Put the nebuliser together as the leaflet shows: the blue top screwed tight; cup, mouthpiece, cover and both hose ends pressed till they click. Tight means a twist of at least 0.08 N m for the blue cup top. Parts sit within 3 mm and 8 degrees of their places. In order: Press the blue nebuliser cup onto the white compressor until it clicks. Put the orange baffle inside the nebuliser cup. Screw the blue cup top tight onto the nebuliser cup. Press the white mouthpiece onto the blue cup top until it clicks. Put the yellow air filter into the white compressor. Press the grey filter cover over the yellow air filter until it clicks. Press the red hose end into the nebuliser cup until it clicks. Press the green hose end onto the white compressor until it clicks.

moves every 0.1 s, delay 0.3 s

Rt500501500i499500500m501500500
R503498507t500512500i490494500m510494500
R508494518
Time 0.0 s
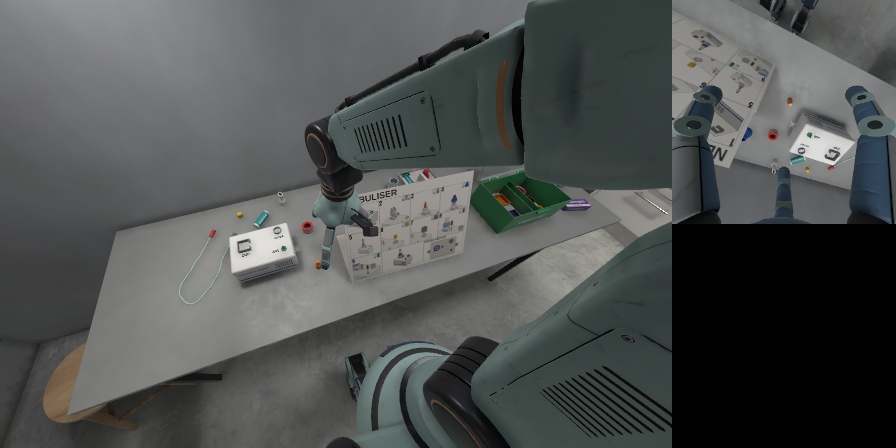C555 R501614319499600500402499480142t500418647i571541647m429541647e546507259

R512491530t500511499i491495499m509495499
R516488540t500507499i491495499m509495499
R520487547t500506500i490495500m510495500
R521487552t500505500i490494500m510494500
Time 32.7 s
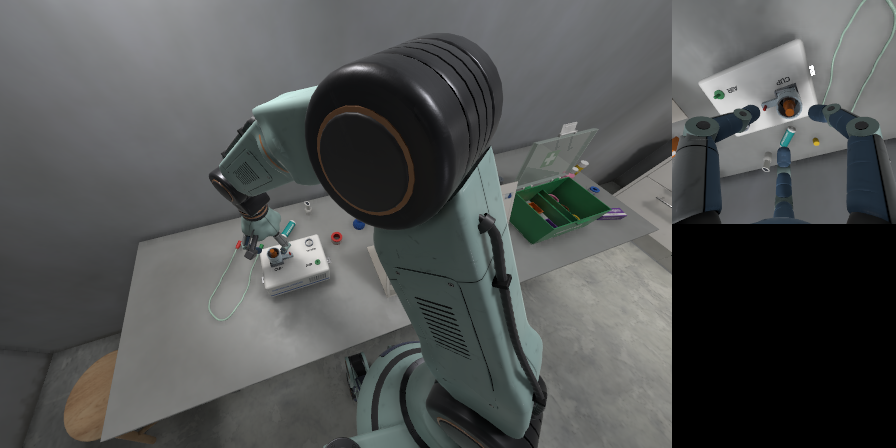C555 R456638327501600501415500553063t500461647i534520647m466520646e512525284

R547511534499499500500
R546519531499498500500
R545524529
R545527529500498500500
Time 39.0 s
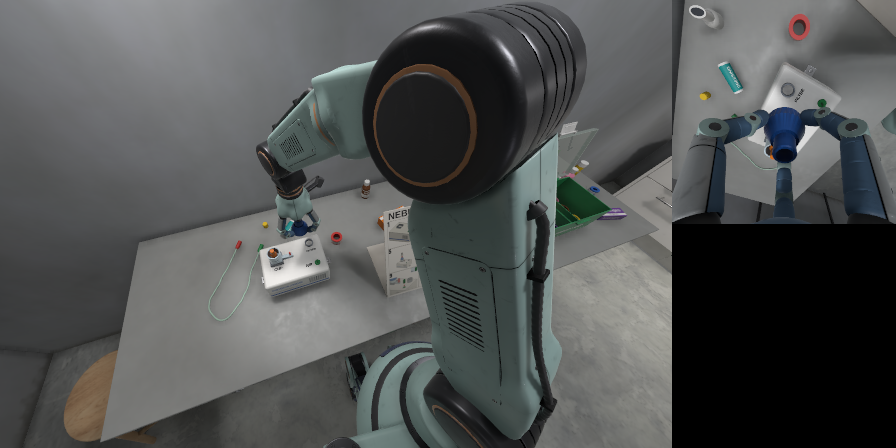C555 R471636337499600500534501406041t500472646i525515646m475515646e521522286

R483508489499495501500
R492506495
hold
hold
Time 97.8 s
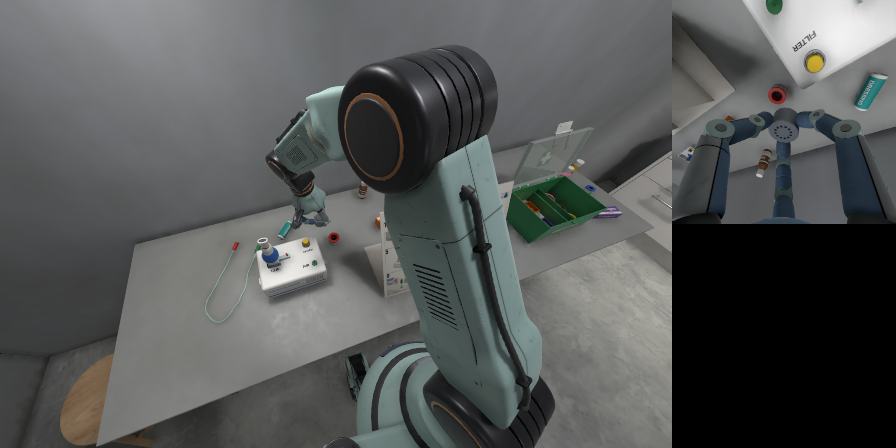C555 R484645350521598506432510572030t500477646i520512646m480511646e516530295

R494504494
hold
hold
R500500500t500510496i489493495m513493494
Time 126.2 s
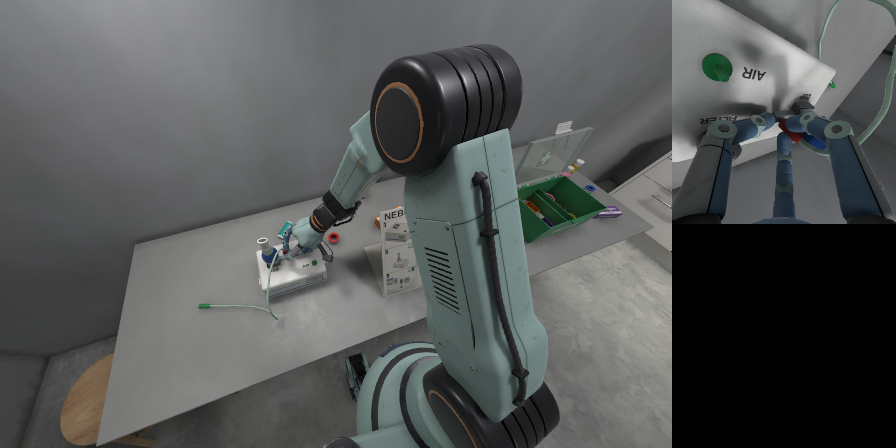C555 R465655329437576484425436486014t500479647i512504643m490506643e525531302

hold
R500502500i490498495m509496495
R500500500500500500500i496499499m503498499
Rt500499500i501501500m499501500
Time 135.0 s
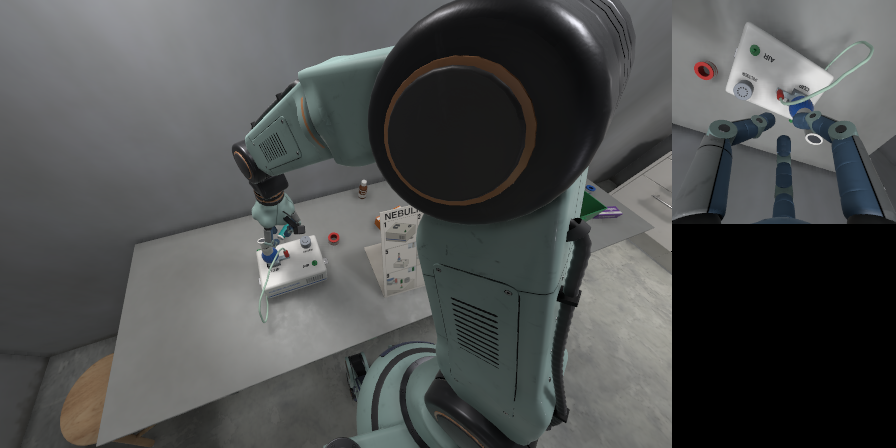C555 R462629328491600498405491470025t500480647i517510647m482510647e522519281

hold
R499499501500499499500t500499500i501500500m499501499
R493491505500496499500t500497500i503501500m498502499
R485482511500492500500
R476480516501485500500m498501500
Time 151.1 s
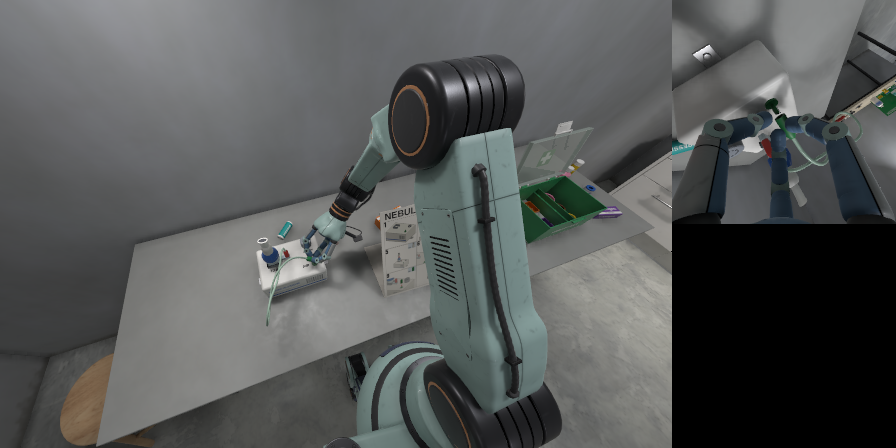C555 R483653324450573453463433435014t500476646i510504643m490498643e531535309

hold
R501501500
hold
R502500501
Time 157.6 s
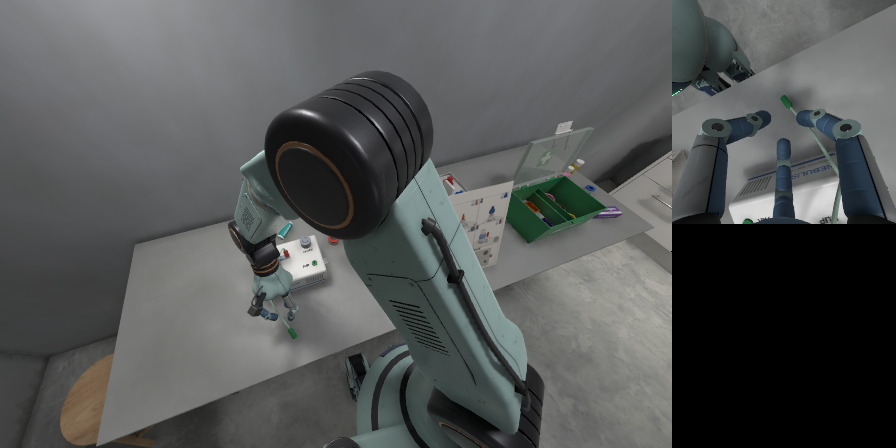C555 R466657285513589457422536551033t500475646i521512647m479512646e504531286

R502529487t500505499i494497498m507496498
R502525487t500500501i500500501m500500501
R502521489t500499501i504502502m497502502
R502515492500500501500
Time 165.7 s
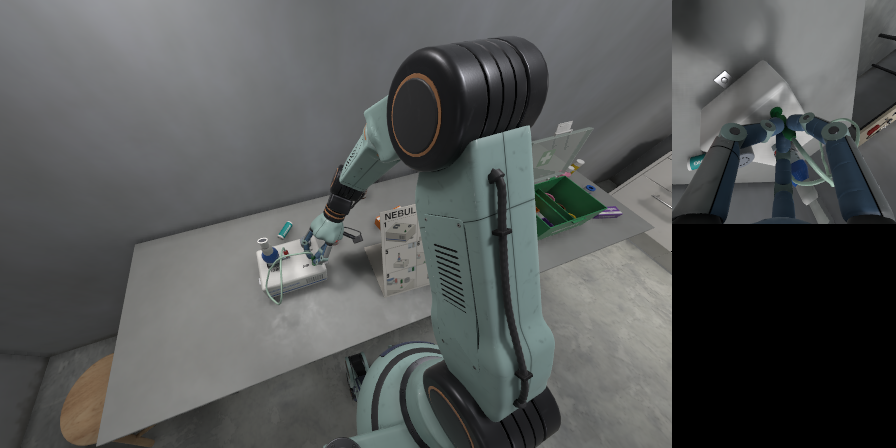C555 R485655324463585463441447439007t500491644i512505646m488506646e529530302

R499508499
R499507499m518494490
Rt500503499
Ri483494491
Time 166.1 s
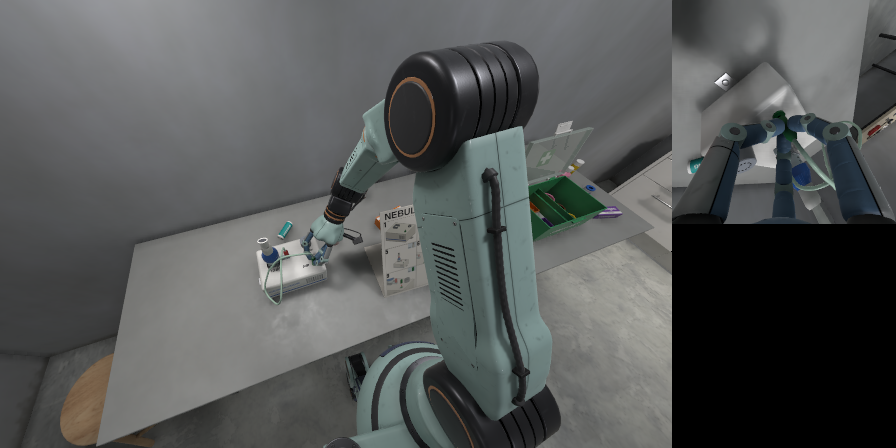C555 R485657324463585463441447439007t500492643i512507645m488507646e529531304

Rt500502499
hold
R499505499
R499503499t500501500i491497496m509496496
R499501499t500500501i499500500m501500500
R499500500t500498500i502501500m498501500
Rt500496500i503502500m497502500
R499499499502500498500t500488501i507505500m493505500
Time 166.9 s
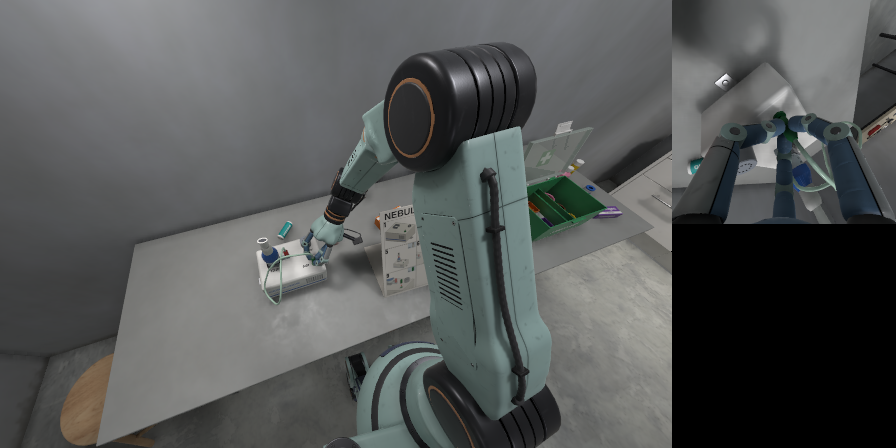C555 R485657324463585463441447439008t500493643i512507645m488507646e529531304

R498496498504501495500t500485502i509506501m492505500
R498495497507502492500t500489502i506504501m494503500
R498496496510502488500i502501501
R498496497512503486500
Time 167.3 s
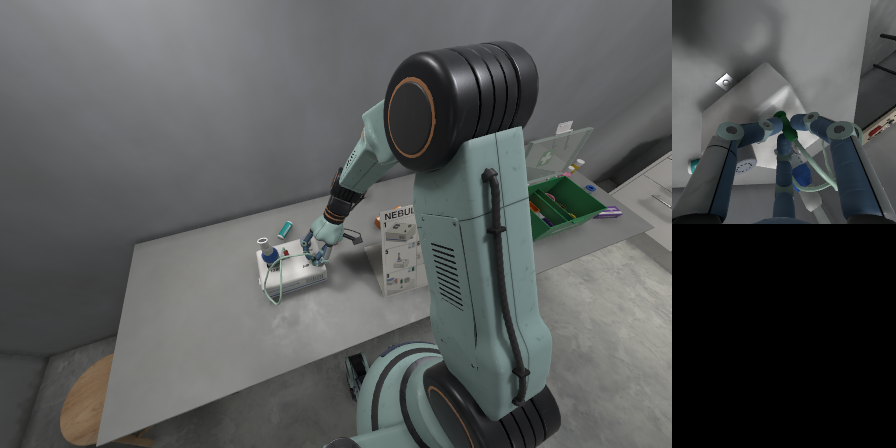C556 R485656324464586464441449438016t500488644i516509645m485509646e529531303

R498496498514504484500
R497496498514504485500
R497496498512504487500
R498496498510503489500
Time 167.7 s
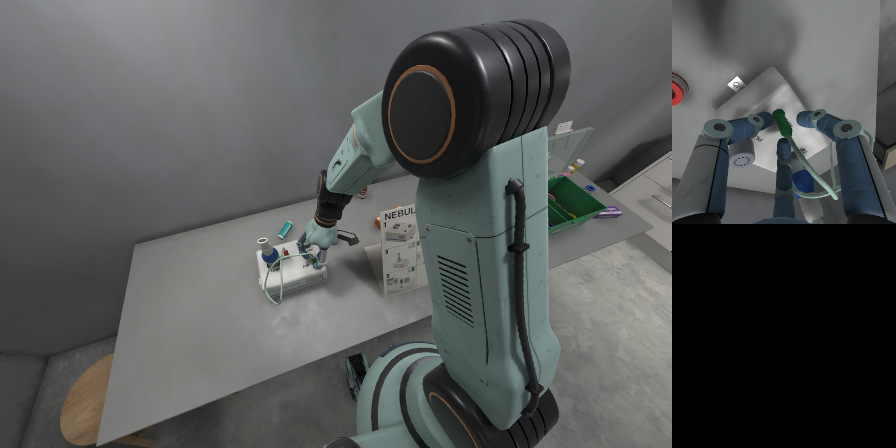C555 R484655323478595477431468435032t500477646i521513647m479512646e526525295

R498495499508502492500
R499496499505501495500
hold
hold
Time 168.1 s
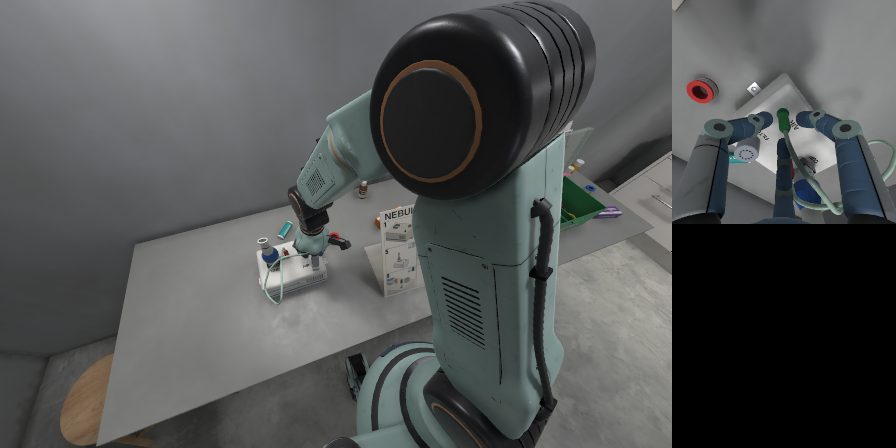C555 R484653323496600496424494435032t500477646i521513647m479512646e523522287

hold
hold
hold
Rt500504500i496497500m503498500
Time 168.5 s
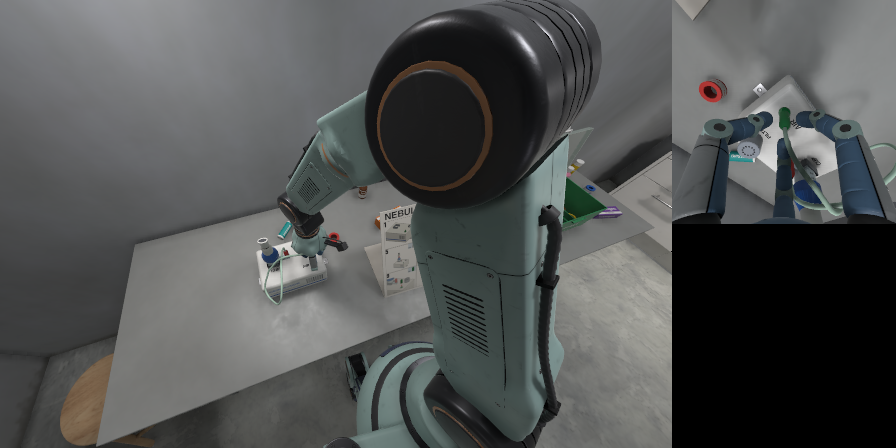C556 R483652323500600500424501435032t500477646i521513647m479512646e522521285

R499501499
Ri496497500m503498500
R500501500t500504501i496497500m504498501
Ri496497500
Rt500504500i496497500m504498500
Rt500506500i495497500m505497500
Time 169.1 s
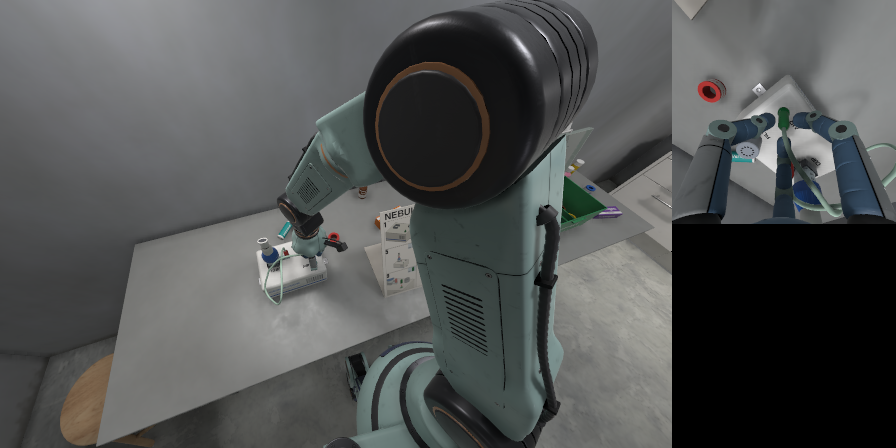C555 R483652323500600500424500435025t500480646i517510647m482511646e522521285

Ri495498500m505497500
Rt500505500i495498500m505497500
Ri499500500m505497500
Rt500501499i498499499m502499499
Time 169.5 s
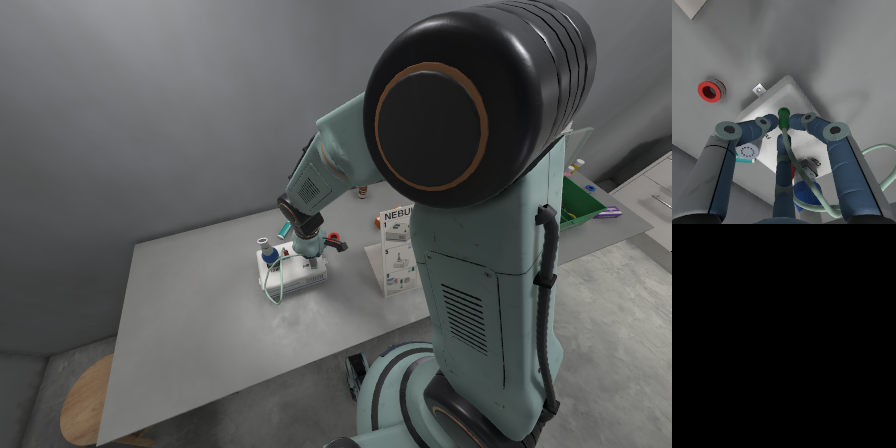C555 R483652323500600500424500435015t500485647i513507647m485509647e522521285

Rt500514492i482489488m518490488
Rt500524485i470482476m529483476
R500503500t500525483i468482473m530482474
R501505500t500522486i472484477m527484478
R501507500t500518490i477487483m522487484
R501509500t500513493i482489488m517490489
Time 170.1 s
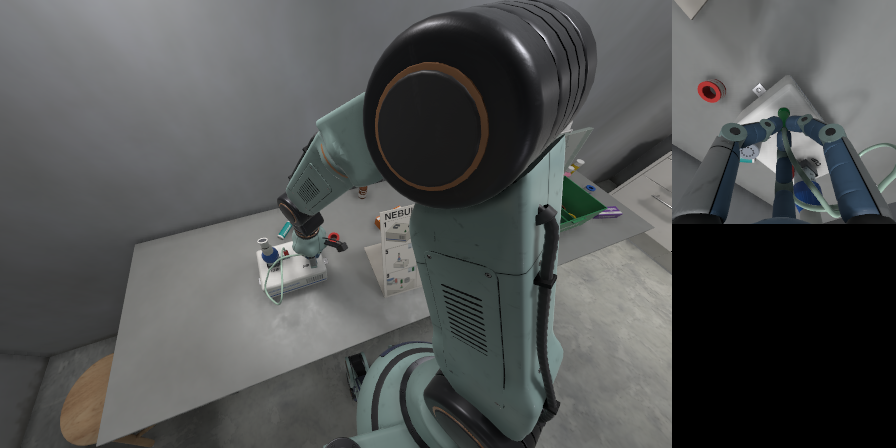C555 R483652323500600500424500435005t500490646i509505646m491505646e522521285

R501511500t500509495i487492492m512492492
R500513500t500505498i492495496m507495496
R500513500t500504498i493496496m506496497
R500513500
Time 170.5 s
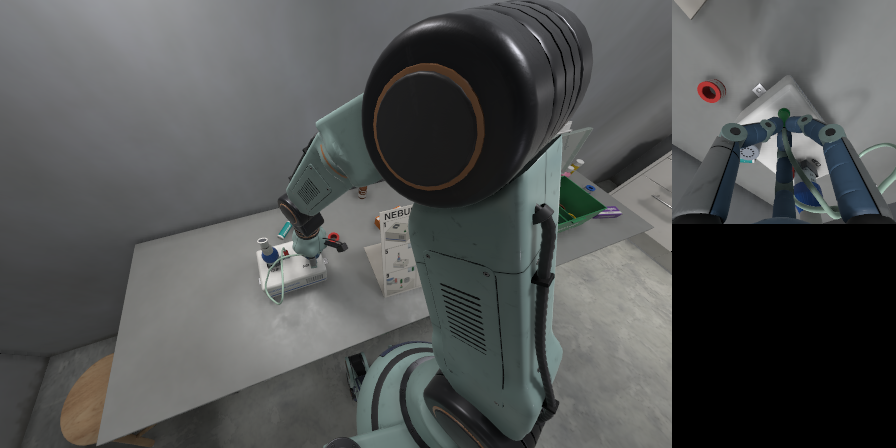C555 R483653323500600501424500435005t500490646i509506646m491506646e521521286

R500516500i493496497
R500518500
R499501501
R500500501
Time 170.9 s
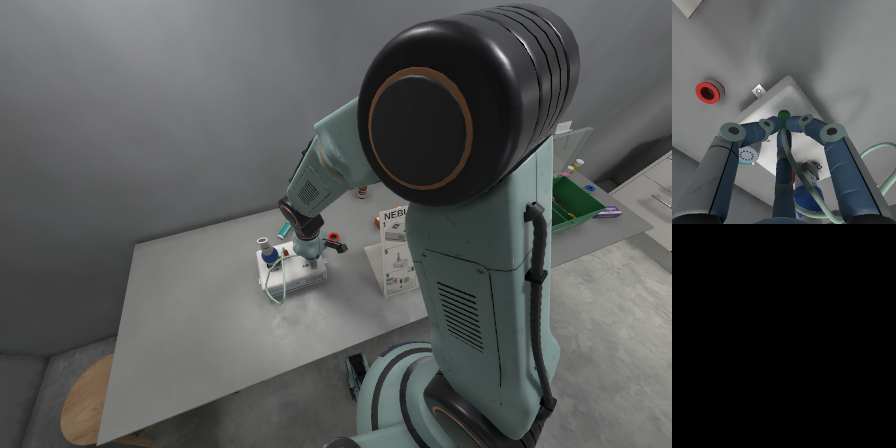C555 R483654323500600501424500435006t500489646i510506645m491506645e520522287

Rt500506498i492496497
Ri491495496
hold
Ri492495496
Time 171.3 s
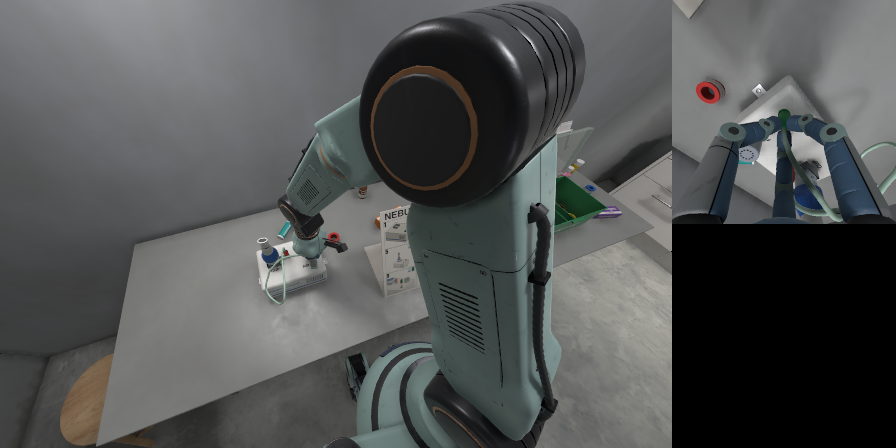C556 R483654323500600500424500435007t500489646i510506646m491506646e521522286

R500500500
hold
hold
hold
R500500500
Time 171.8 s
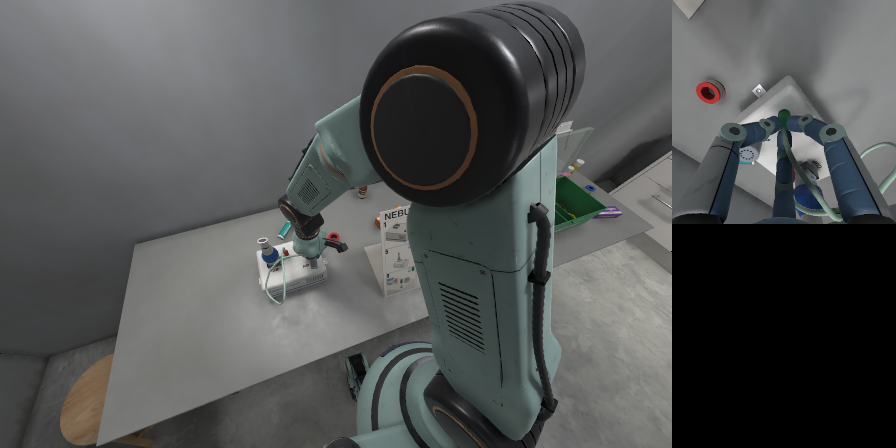C555 R483654323500600500424500435007t500489646i510506646m491506646e521522286

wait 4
R500501500t500503499i496498498m503498498
R500503500t500499500i501500500m499500500
Rt500498500i502501500m498501500
Rt500496500i504502500m496502500
Rt500489500i510506500m490506500
Rt500487500i511506500m489506500
Rt500492500i507504500m492504500
Rt500498500m497501500
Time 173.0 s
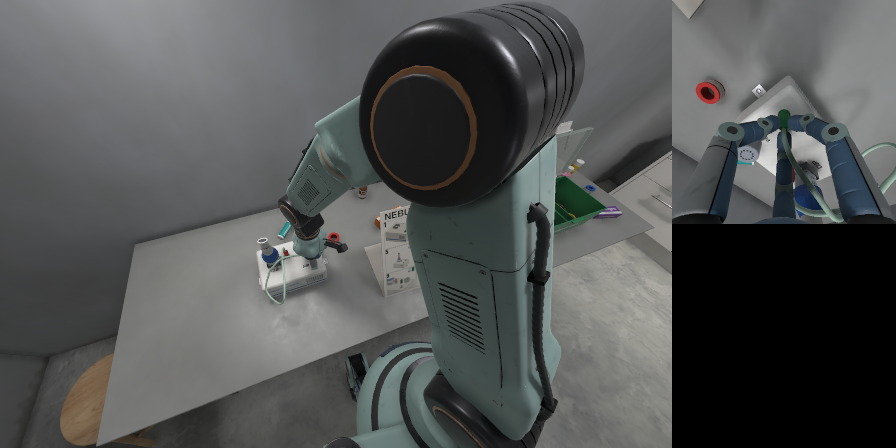C555 R483654323500600500424500435012t500486646i512507646m488507646e521522286

hold
Ri499500500
R500499500
R500498500
R500492500m500500501
R500482500
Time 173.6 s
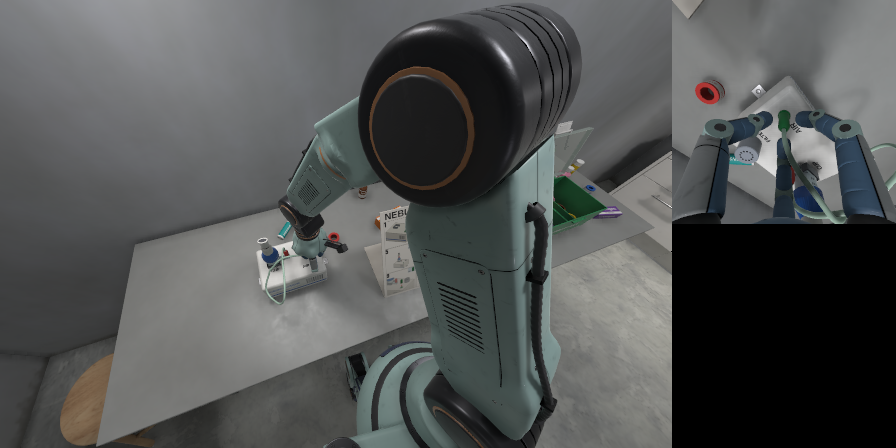C555 R483654323500600500424500435031t500477646i521512646m480512646e521522286

R501474499
R501470499
R500468500
R500468501
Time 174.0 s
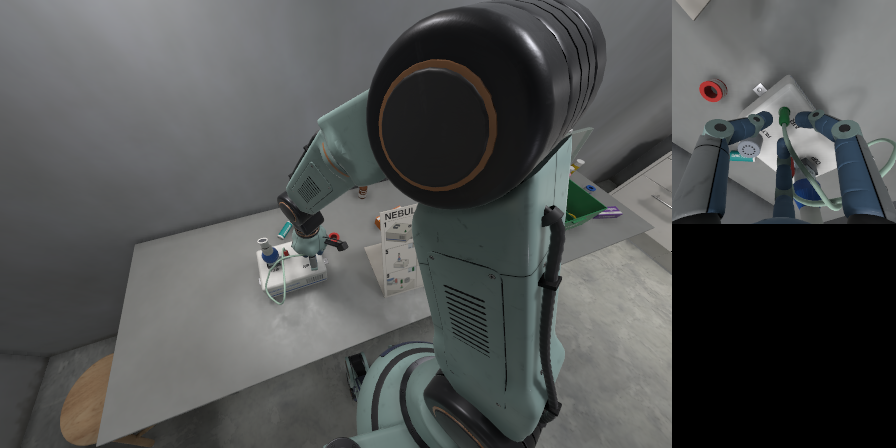C556 R483650323500600500424500435031t500477646i520512646m479512647e523520284

R505472499
R512481496
R520485493
R527486491
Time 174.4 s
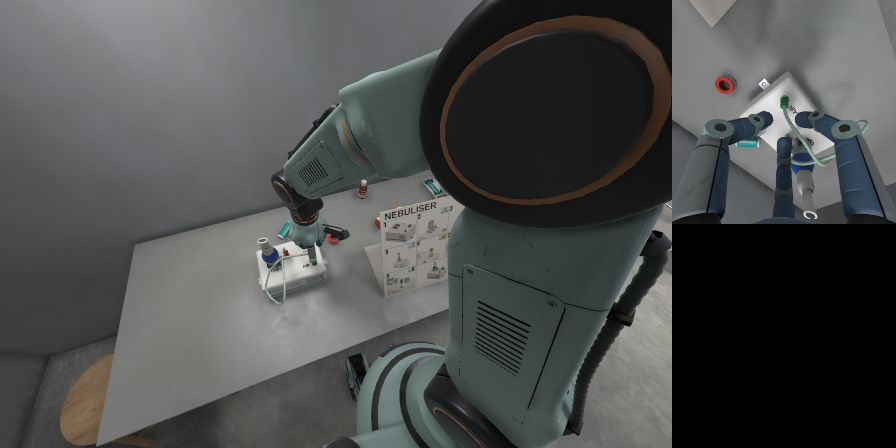C555 R484636323500600500424500435031t500477646i520512646m479512647e529515277

R526488491
R520492493
R512496497
R505498499
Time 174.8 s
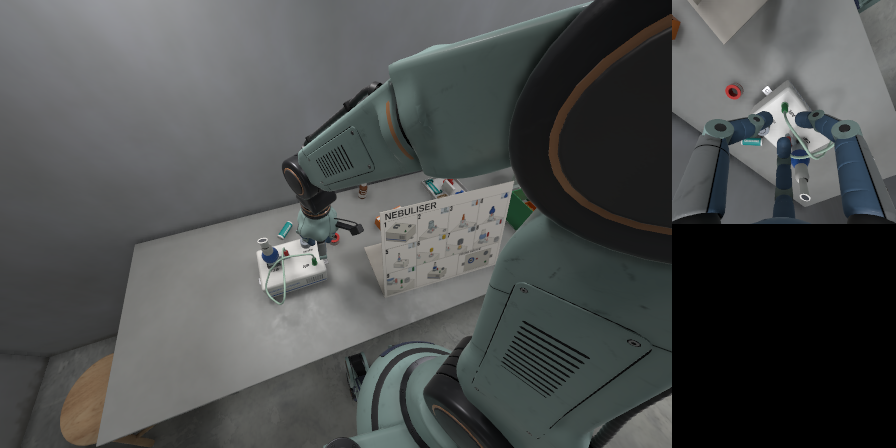C556 R492629320500600500424500435031t500477646i520512646m480512647e537511270

hold
hold
hold
R500501500500501500500
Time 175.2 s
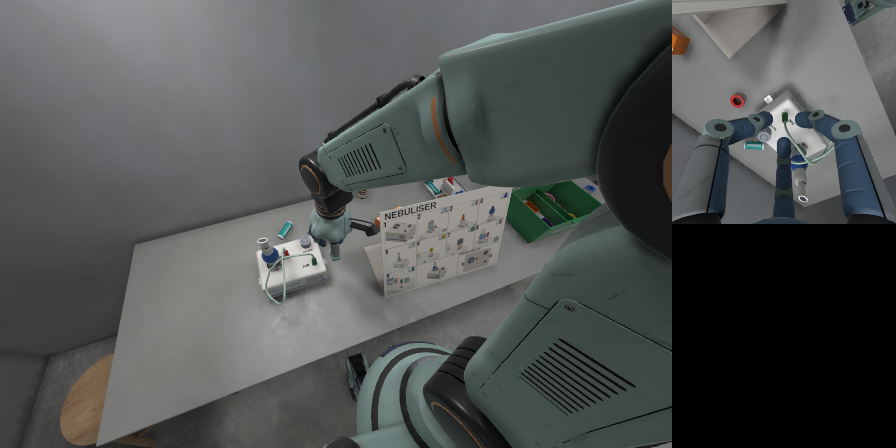C555 R498626318500600500424500435031t500477646i520512646m480512647e541509266

hold
R500500500
hold
hold
hold
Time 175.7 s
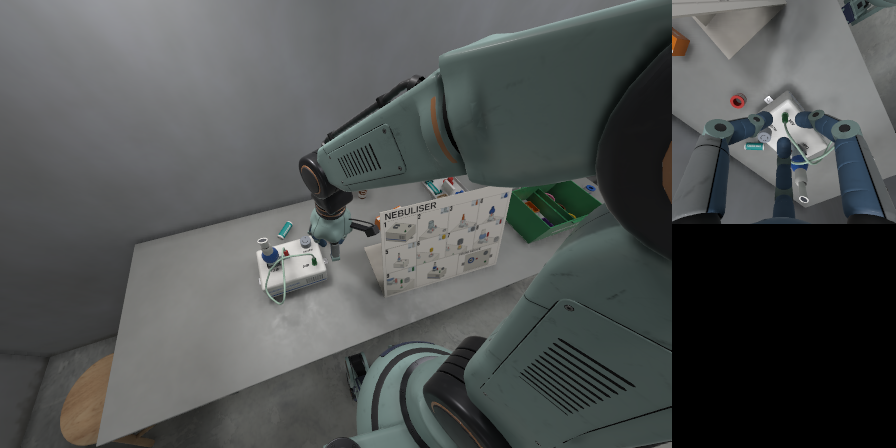C555 R498626318500600500423500436031t500477646i520512646m480512647e541509266

hold
hold
hold
hold
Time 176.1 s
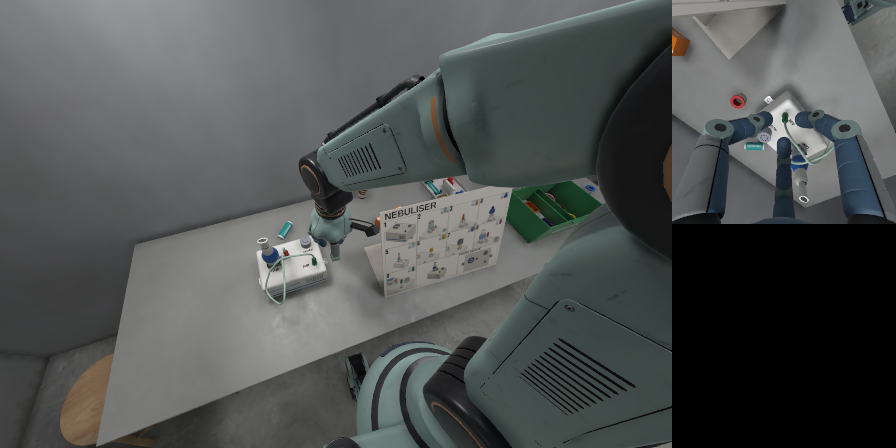C555 R498626318500600500423500436031t500477646i520512646m480512647e541509266

hold
hold
hold
hold
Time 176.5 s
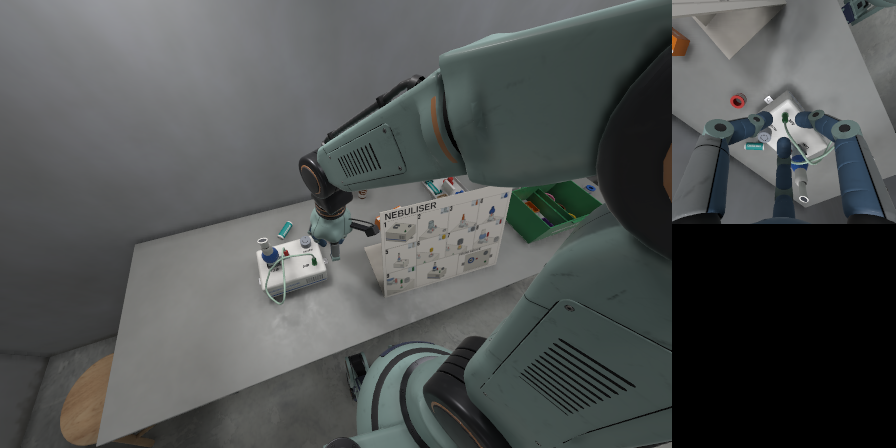C555 R498626318500600500423500436031t500477646i520512646m480512647e541509266

done
